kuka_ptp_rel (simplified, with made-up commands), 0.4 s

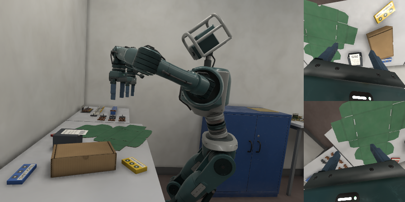R joints 107 29 -96 84 -76 94 -126, 510 -132 244, 0 0 -100, 0 100 0, 92. L joints 112 50 -96 102 106 -98 53, 446 230 270, 0 0 -100, 0 100 0, 95. Torso joints 376. Base. Camera 71 1118 379, 22 -97 -12, -97 -23 8

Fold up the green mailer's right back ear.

R: PTP_REL {A1 -9.44, A2 -1.83, A3 -4.00, A4 -8.35, A5 -6.31, A6 -8.79, A7 -6.47}
R: GRIP(38.8)
L: GRIP(88.0)
